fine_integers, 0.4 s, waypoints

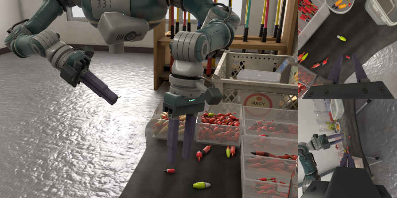R 366 87 405, 18 84 -52, -30 -46 -84, 2. L 450 270 322, 11 -4 -99, 77 -63 11, 31. Camera 1011 359 665, -90 -25 -35, -26 96 -1
36617,8717,40470,-20716,4275,-77,202,45037,26975,32243,27554,13170,1191,3104

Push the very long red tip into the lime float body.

36632,8708,40457,-20716,4277,-82,0,45755,28339,32528,30409,4822,2018,3104
